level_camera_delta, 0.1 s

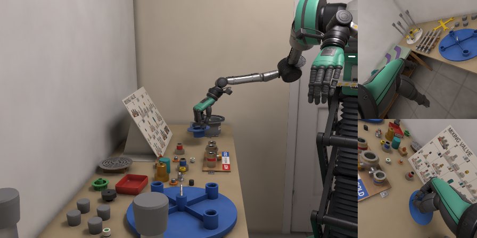R 105 405 1574, 0 100 0, -92 0 -40, 0, tips 14 40 124, 16 52 125, 7 44 68, -10 40 60, -21 40 55. L 386 164 948, 0 100 0, 58 0 81, 96, tips 15 12 123, 21 -106 124, 4 -106 125, -13 -107 122, -28 -104 102. Base. Camera 508, 0 23 97, 100 2 0

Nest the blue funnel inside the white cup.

R507455519501503502500t504523490i505478488m500500497r500501497l500501498 L500500500 B500500500
